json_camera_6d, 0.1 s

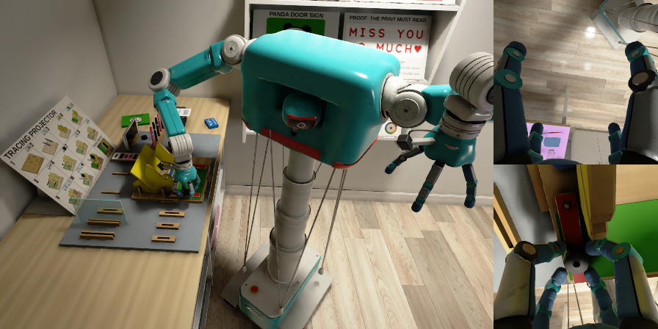R -222 101 1139, -2 77 64, 83 -34 44, 34, tips 0 -24 123, 24 0 123, 0 24 123, -24 0 123. L 352 40 593, -2 77 63, -78 -41 47, 126, tips 0 73 123, 73 0 123, 0 -73 123, -73 0 123. Base. Camera 862, 2 -77 -63
{"right": {"position": [-0.222, 0.101, 1.139], "rotation": [-0.556, -0.538, 0.634, 0.831, -0.339, 0.441], "gripper": 0.034, "thumb": [0.000, -0.024, 0.123], "index": [0.024, 0.000, 0.123], "middle": [0.000, 0.024, 0.123], "ring": [-0.024, 0.000, 0.123]}, "left": {"position": [0.352, 0.040, 0.593], "rotation": [-0.622, 0.486, -0.614, -0.783, -0.409, 0.469], "gripper": 0.126, "thumb": [0.000, 0.073, 0.123], "index": [0.073, 0.000, 0.123], "middle": [0.000, -0.073, 0.123], "ring": [-0.073, 0.000, 0.123]}, "base": [0.000, 0.000, 0.000]}

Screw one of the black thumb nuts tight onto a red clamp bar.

{"right": {"position": [-0.222, 0.102, 1.139], "rotation": [-0.489, -0.565, 0.664, 0.872, -0.290, 0.395], "gripper": 0.027, "thumb": [0.000, -0.020, 0.123], "index": [0.019, 0.000, 0.123], "middle": [0.000, 0.019, 0.123], "ring": [-0.019, 0.000, 0.123]}, "left": {"position": [0.352, 0.040, 0.593], "rotation": [-0.621, 0.486, -0.615, -0.783, -0.408, 0.469], "gripper": 0.126, "thumb": [0.000, 0.073, 0.123], "index": [0.073, 0.000, 0.123], "middle": [0.000, -0.073, 0.123], "ring": [-0.073, 0.000, 0.123]}, "base": [0.000, 0.000, 0.000]}
